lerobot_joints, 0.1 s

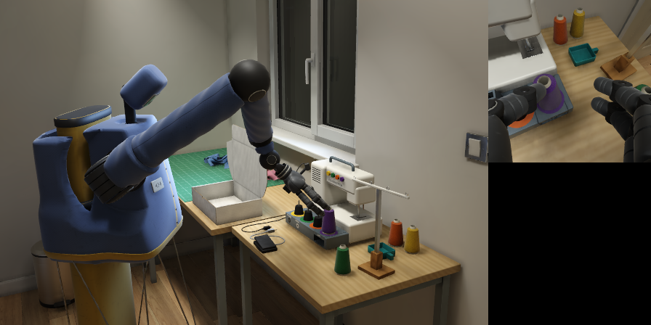R joints 125 4 -117 122 -65 -27 -73, 726 133 187, 71 12 -69, 17 -98 1, 63, tips 0 -43 177, 15 42 178, -15 42 178. Torso joints 544. Camera 835 -1646 858, -21 94 -27, 98 21 -4
{"j1.pos": 125.3, "j2.pos": 3.9, "j3.pos": -117.4, "j4.pos": 122.2, "j5.pos": -64.6, "j6.pos": -26.6, "j7.pos": -73.3, "grip.pos": 41, "thumb_x.pos": 0.0, "thumb_y.pos": -43.4, "thumb_z.pos": 176.6, "index_x.pos": 15.2, "index_y.pos": 41.9, "index_z.pos": 178.0, "middle_x.pos": -15.2, "middle_y.pos": 42.1, "middle_z.pos": 178.1, "t1.pos": 544.0}

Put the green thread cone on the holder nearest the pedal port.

{"j1.pos": 125.2, "j2.pos": 8.5, "j3.pos": -119.8, "j4.pos": 124.4, "j5.pos": -63.2, "j6.pos": -29.5, "j7.pos": -75.5, "grip.pos": 42, "thumb_x.pos": 0.0, "thumb_y.pos": -43.5, "thumb_z.pos": 176.6, "index_x.pos": 15.2, "index_y.pos": 42.3, "index_z.pos": 178.1, "middle_x.pos": -15.2, "middle_y.pos": 42.6, "middle_z.pos": 178.1, "t1.pos": 545.1}
